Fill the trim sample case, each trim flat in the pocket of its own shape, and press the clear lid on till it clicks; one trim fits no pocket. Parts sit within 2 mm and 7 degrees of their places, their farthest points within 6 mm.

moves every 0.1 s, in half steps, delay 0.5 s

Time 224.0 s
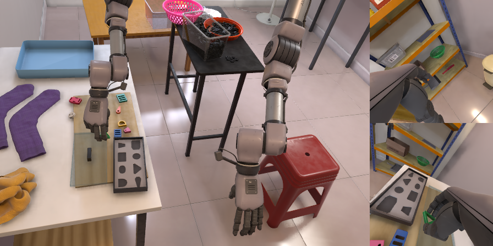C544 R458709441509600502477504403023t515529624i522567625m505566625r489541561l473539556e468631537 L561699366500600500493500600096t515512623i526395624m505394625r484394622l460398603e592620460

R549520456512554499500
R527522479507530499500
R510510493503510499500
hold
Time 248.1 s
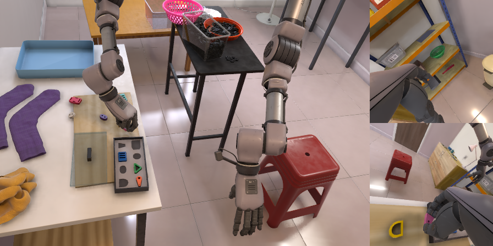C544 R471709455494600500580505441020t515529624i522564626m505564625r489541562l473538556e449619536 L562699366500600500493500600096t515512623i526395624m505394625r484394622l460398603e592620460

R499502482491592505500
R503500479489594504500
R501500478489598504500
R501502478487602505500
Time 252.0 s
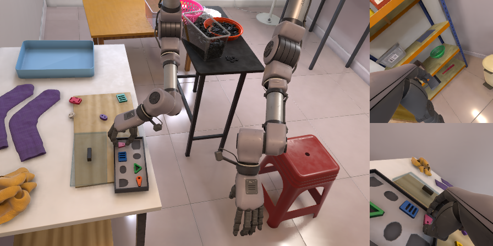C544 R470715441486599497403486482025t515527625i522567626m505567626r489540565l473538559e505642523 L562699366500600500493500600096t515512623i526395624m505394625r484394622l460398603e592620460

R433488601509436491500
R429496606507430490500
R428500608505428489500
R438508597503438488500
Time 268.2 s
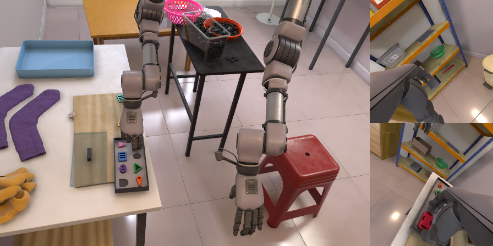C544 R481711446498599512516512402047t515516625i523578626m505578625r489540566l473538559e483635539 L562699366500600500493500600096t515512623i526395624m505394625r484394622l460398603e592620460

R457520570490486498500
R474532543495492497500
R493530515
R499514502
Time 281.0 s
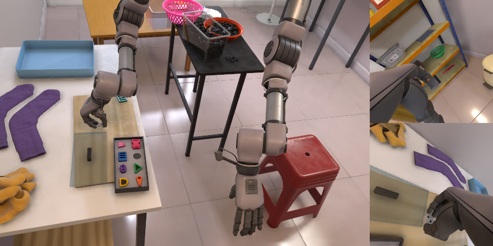C544 R456709450527596510404526503022t515529624i522566625m505566625r489540562l473538556e474637524 L562699366500600500493500600096t515512623i526395624m505394625r484394622l460398603e592620460

R568514457491452505500
R541524473494472504500t501503500r500501500l500500499
R517518488497488501500
R506508496
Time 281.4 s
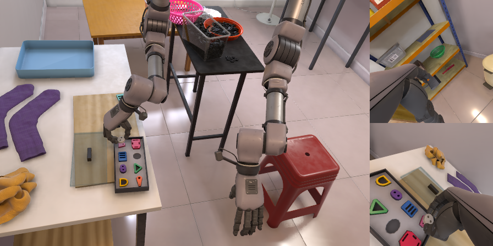C544 R474709437516598510411519459022t515529624i522566625m505566625r489540562l473538556e497642523 L562699366500600500493500600096t515512623i526395624m505394625r484394622l460398603e592620460

hold
hold
R498506499
R498512499500498500500
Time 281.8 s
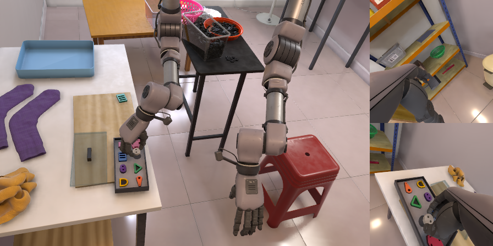C544 R485712430511599509423514437022t515529624i522566625m505566625r489541562l473538556e505642521 L562699366500600500493500600096t515512623i526395624m505394625r484394622l460398603e592620460

R500512500
R500512500
R500508500t500504499
Ri500499500m500499500
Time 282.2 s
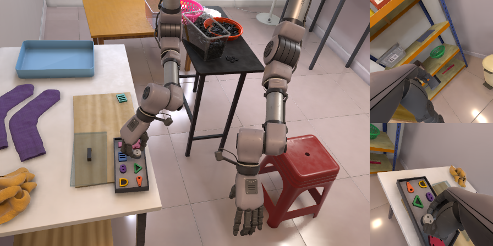C544 R484713430511599509424514437022t515529625i522566625m505566625r489541562l473538556e505642521 L562699366500600500493500600096t515512623i526395624m505394625r484394622l460398603e592620460

Rt499500500r500499504l500499504
Rt500502500i500497500m500496500
Ri500496500m500496500
Rt500503500m500496500
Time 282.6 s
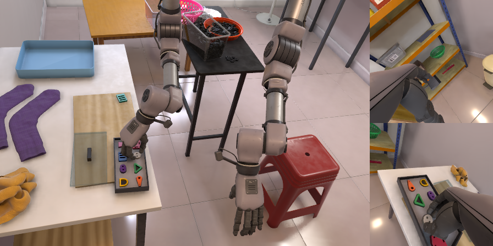C544 R484715430511599509424514437018t515532624i522565625m505565625r489541562l473538556e505642520 L562699366500600500493500600096t515512623i526395624m505394625r484394622l460398603e592620460

Rt500503501i500496500m500501500
Ri500501500
Rt500503500
Rt500505500
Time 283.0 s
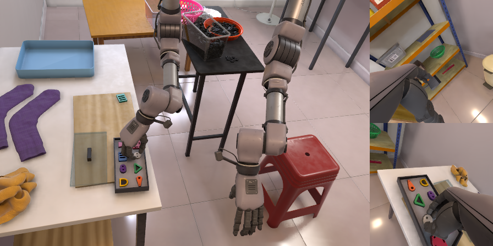C544 R484715430511599509424514437013t515534624i522562625m505562625r489540566l473537559e505642520 L562699366500600500493500600096t515512623i526395624m505394625r484394622l460398603e592620460

Rt500505500
Rt500501500m500499500
Rt500499499m500499500
Rt500494499i500502500m500501500
Rt500490500i500504500m500503500
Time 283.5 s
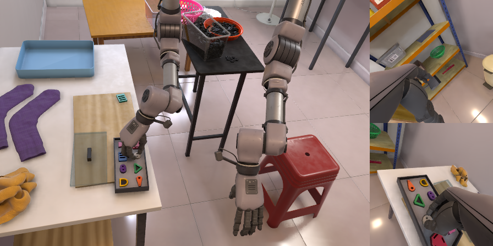C544 R484715430511599509424514437010t515538625i522563625m505563625r489540566l473537559e505642520 L562699366500600500493500600096t515512623i526395624m505394625r484394622l460398603e592620460

Rt500490500m500504500
hold
hold
hold
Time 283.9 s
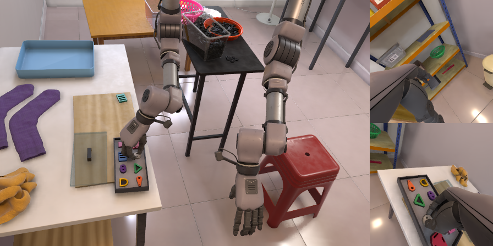C544 R484715430511599509424514437013t515535624i522564625m505563625r489540566l473537559e505642520 L562699366500600500493500600096t515512623i526395624m505394625r484394622l460398603e592620460

hold
hold
R500486500
R494472499499502502500
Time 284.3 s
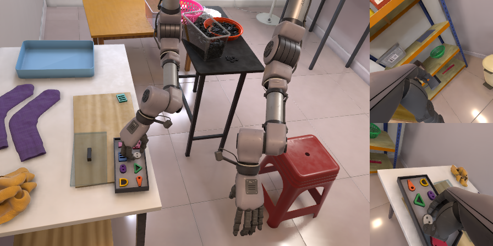C544 R484715430511599509424514437025t515527624i522567625m505567625r489540566l473537559e505642520 L562699366500600500493500600096t515512623i526395624m505394625r484394622l460398603e592620460

R466466498498512504500
R432466495499524506500
R402478492498536510500
R383492490495542511500
R381498491495544511500
R384500493495544511500
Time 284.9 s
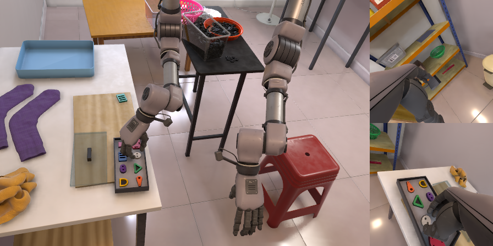C544 R481711430510599508421513439025t515527624i522567625m505567625r489540566l473537559e503642521 L562699366500600500493500600096t515512623i526395624m505394625r484394622l460398603e592620460

R411508492496532509500
R443514496497520505500
R474510499498510504500
R493502501499504502500
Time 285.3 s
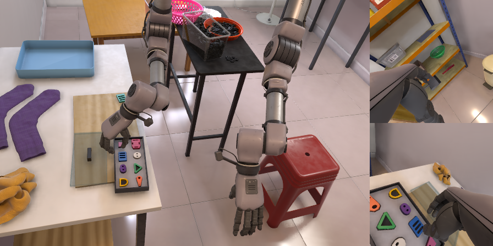C544 R461708428505600504408507461025t515527624i522567625m505567625r489540566l473537559e487642515 L562699366500600500493500600096t515512623i526395624m505394625r484394622l460398603e592620461

hold
hold
R503510499
R503518499
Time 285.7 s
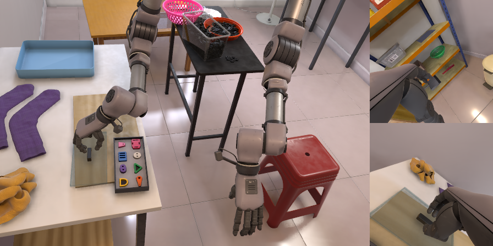C544 R443710427501600500402501482025t515527624i522567625m505567625r489540566l473537559e480641510 L562699366500600500493500600096t515512623i526395624m505394625r484394622l460398603e592620461

R500520500
R500522500
R500522500
R500520500
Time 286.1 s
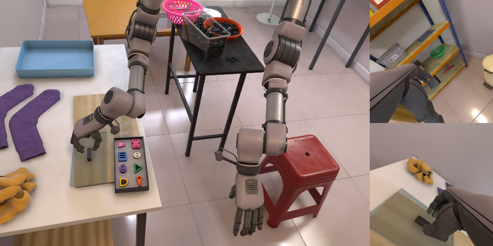C544 R443710427500600500401500483025t515527624i522567625m505567625r489540566l473537559e481641510 L562699366500600500493500600096t515512623i526395624m505394625r484394622l460398603e592620460

R500510500
hold
R500500500
hold
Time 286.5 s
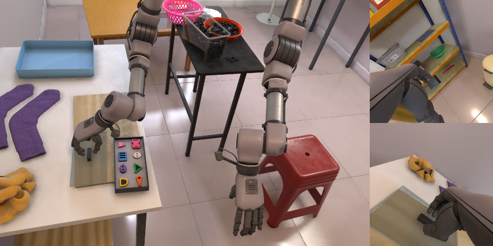C544 R443715427500600500401500483025t515527624i522567625m505567625r489540566l473537559e482641508 L562699366500600500493500600096t515512623i526395624m505394625r484394622l460398603e592620460

Rt500502500i500498500m500498500
Rt500505500i500495500m500495500
Rt500505500m500495500
Rt500505500i500495500m500495500
Rt500504500i500495500m500495500
Rt500504500i500495500m500495500
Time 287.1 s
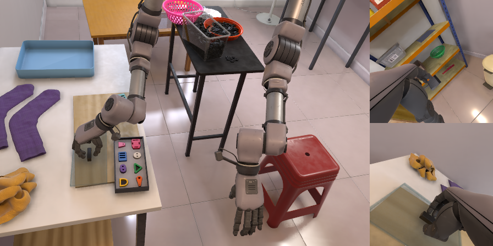C544 R443717427500600500401500483023t515528624i522566625m505566625r489540566l473537559e482641507 L562699366500600500493500600096t515512623i526395624m505394625r484394622l460398603e592620460

Rt500502500i499495500m500495500
Rt500505499i500498499m500498499
Rt501513496i500495498m500496497r500500498l500500498
Rt502520492i499492496m500493495r500500497
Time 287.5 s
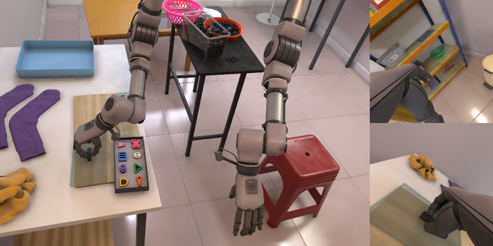C544 R443717427500600500401500483013t515533624i522561625m505561626r489540566l473537559e482641507 L562699366500600500493500600096t515512623i526395624m505394625r484394622l460398603e592620460

Rt502520492m500492495l500500497
Rt502520493i499489496m500490496r500500497
Rt502519493r500500497l500500498
Rl500500498
Rt503519493r500500497l500500498
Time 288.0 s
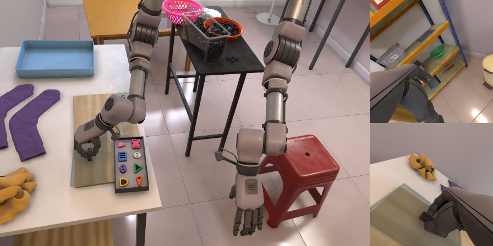C544 R443717427500600500401500483010t515534624i521559625m505559625r489540565l473537558e482641507 L562699366500600500493500600096t515512623i526395624m505394625r484394622l460398603e592620460

R500498500
R500488500r500501497l500501498
R502476501
R510456498
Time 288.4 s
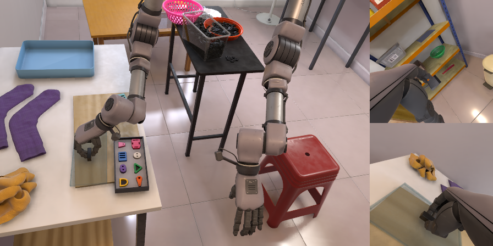C544 R443717427500600500401500483008t515535624i521558625m505558625r489540561l473537556e482641507 L562699366500600500493500600096t515512623i526395624m505394625r484394622l460398603e592620460

R524442496r500501499l500501498
R552456493
R578478489
R594492488r500501499l500501499
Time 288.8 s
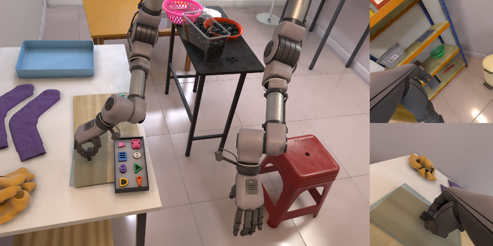C544 R443715427500600500401500483008t515535624i521558625m505558625r488541558l473538553e482641509 L562699366500600500493500600096t515512623i526395624m505394625r484394622l460398603e592620460

R592498487
R591502489
R589506488
R566516491
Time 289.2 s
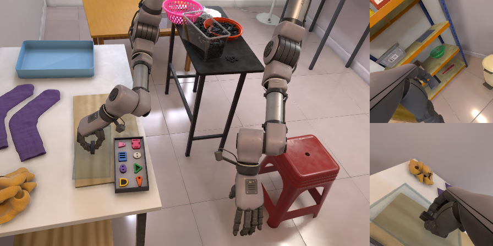C544 R454705425500600500401500483008t515535624i521558625m505558625r488542556l472539551e488642510 L562699366500600500493500600096t515512623i526395624m505394625r484394622l460398603e592620460

R535524496
R513516500
hold
R501500498
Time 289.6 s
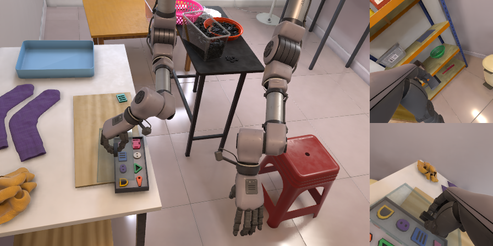C544 R472705423500600500401500483008t515535624i521558625m505558625r488543556l472540551e506643508 L562699366500600500493500600096t515512623i526395624m505394625r484394622l460398603e592620460

hold
hold
R500502500499500502500
R500506500500498504500
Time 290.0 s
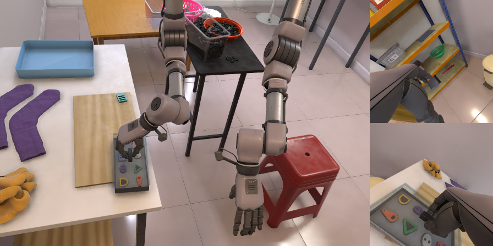C544 R479709422500600500402500483008t515535624i521559625m505558625r488543556l472540551e509643507 L562699366500600500493500600096t515512623i526395624m505394625r484394622l460398603e592620460

R500508500
R500508500
hold
R500500500500498500500
hold
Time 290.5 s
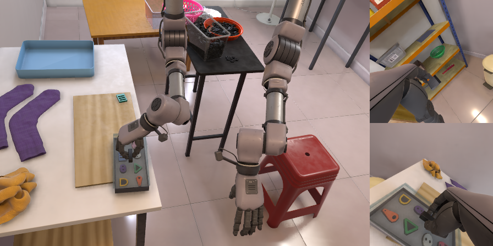C544 R479709422499600500402499483008t515535624i521559625m505558625r488543556l472540551e510643506 L562699366500600500493500600096t515512623i526395624m505394625r484394622l460398603e592620460

hold
R500500500
hold
R500502500
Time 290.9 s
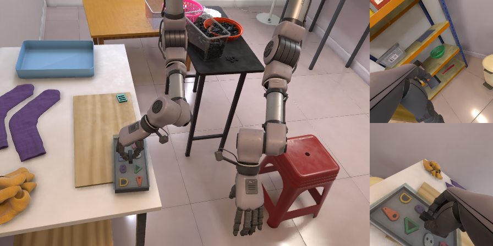C544 R479710422498600500402498481008t515535624i521559625m505558625r488543556l472540551e510643506 L562699366500600500493500600096t515512623i526395624m505394625r484394622l460398603e592620460

R500504500
R500504500
R500506500
R500508500
R500508500
R500506500
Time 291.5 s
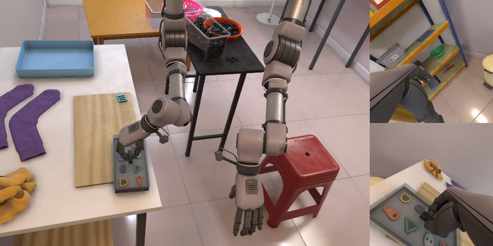C544 R479711422498600500402498481008t515535624i521559625m505558625r488543556l472540551e510643506 L562699366500600500493500600096t515512623i526395624m505394625r484394622l460398603e592620460

R500502500
hold
hold
R500506500
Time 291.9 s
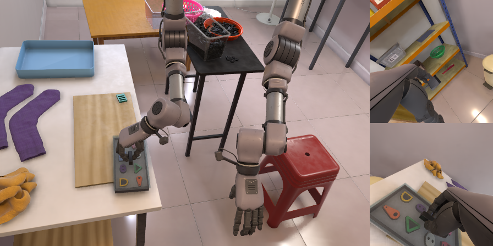C544 R479713422498600500402498481008t515535624i521558625m505558625r488543556l472540551e509643506 L562699366500600500493500600096t515512623i526395624m505394625r484394622l460398603e592620460

R500510500
R501514503
R501520503
R501524503
R501528503
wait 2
R503520503
R503514503
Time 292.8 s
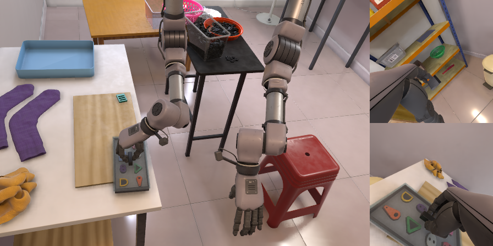C544 R479713422498600500402498481008t514535624i521558625m505558625r488543556l472540551e509643505 L562699366500600500493500600096t515512623i526395624m505394625r484394622l460398603e592620460

R503506503
R503500503
R502494501
R502488501
R500488500
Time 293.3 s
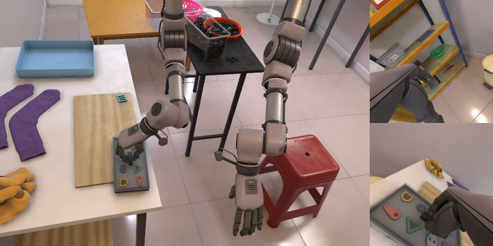C544 R479713422499600500402499481008t515535624i521558625m505558625r488543556l472540551e509643505 L562699366500600500493500600096t515512623i526395624m505394625r484394622l460398603e592620460

hold
hold
hold
hold
hold
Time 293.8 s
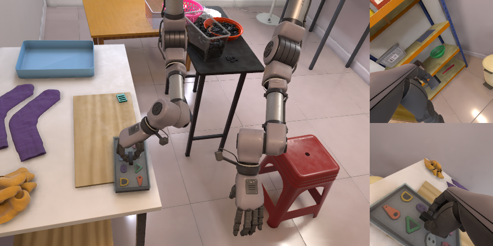C544 R480712422498600500402499481008t515535624i521558625m505558625r488543556l472540551e510643506 L562699366500600500493500600096t515512623i526395624m505394625r484394622l460398603e592620461

hold
R500502500t501520493
R500506500
R498506499
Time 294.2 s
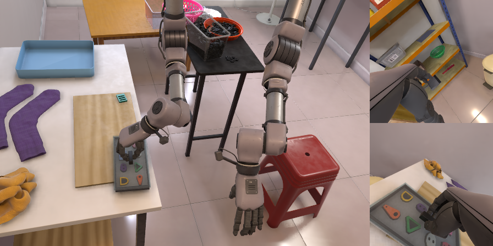C544 R479712422498600500402498481009t515535624i521558625m505558625r488543556l472540551e510643506 L562699366500600500493500600096t515512623i526395624m505394625r484394622l460398603e592620461

R499504497
hold
hold
R500504500t502515495i499493498m500493497
Rt501505499i500498499m500497499
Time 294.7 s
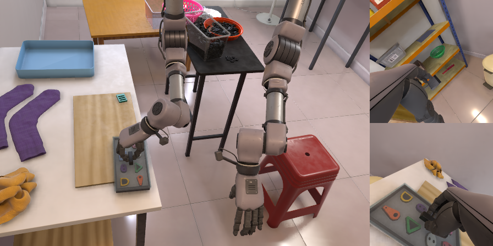C544 R479713422498600500402498481008t514534624i521558625m505558625r488543556l472540551e509643506 L562699366500600500493500600096t515512623i526395624m505394625r484394622l460398603e592620461

Rt500499500i500501500m500501500
hold
Rt500499500i500501500m500501500
Ri500501500m500501500
Rt500497500i500503500m500503500
Rt501493500i501507500m500507500r500499503l500499502
Rt502490500i501508500m500508500r500498506l501498505
Rt502489500r500497507l501498507
Rt502490500m500503500r500499506
Rr500500504l500500504
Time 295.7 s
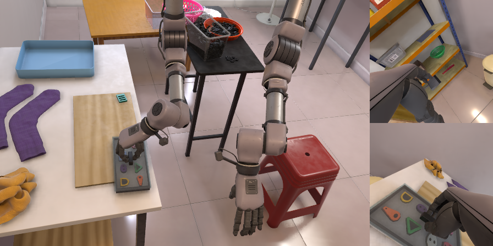C544 R479713422498600500402498481013t513532624i522560625m505560625r488543556l472540551e509643506 L562699366500600500493500600096t515512623i526395624m505394625r484394622l460398603e592620460

Rt501495501r500500503
Rt500497501
Rt499499501
Rt499506500i500497500m500497499r500500499
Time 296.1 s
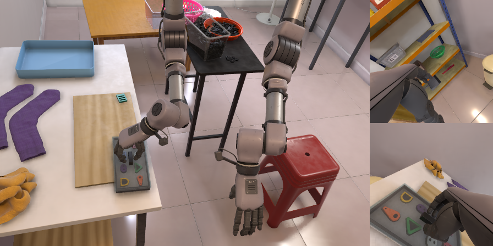C544 R479713422498600500402498481029t515524623i522568625m505568625r489540563l473538557e509643506 L562699366500600500493500600096t515512623i526395624m505394625r484394622l460398603e592620460

R502500501t500512498i500494499m500494498r500500497l500500497
R501490503t501515497i499493499m500493498
R499474502t500499501i500503501m500503501r500500502l500500501
R500444500i501506501r500500503
R499416497t499492502
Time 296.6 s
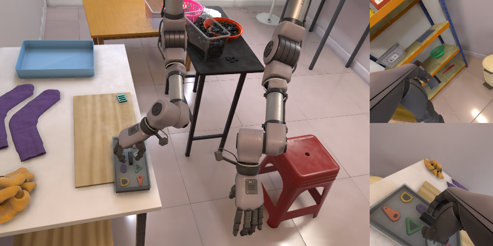C544 R479713422498600500402498481031t516522624i522568625m505568625r489540566l473538559e509643506 L562699366500600500493500600096t515512623i526395624m505394625r484394622l460398603e592620460

R501398498
R500394500t500499500
R500412500
R500438500
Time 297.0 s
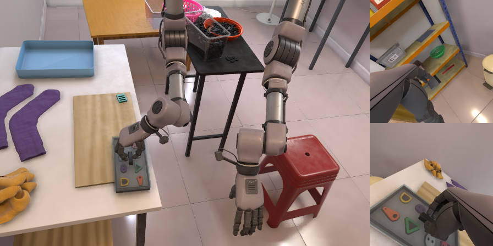C544 R479706422498600500402498481023t516528624i522567626m505567625r489540565l473538559e510643507 L562699366500600500493500600096t515512623i526395624m505394625r484394622l460398603e592620460

R500466500
hold
hold
hold
